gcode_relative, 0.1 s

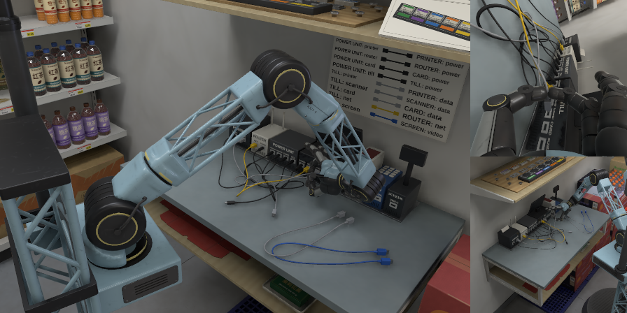R 770 92 90, 6 93 -37, 41 32 86, 0, tips 0 -14 157, 30 95 176, 0 8 160, -30 94 177. Base. Camera -126 -818 851, 47 73 -49, 85 -53 2

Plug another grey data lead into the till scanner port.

G91 G1 X6.7 Y2.2 Z-6.3 A2.0 B-0.5 C1.4 S0.6
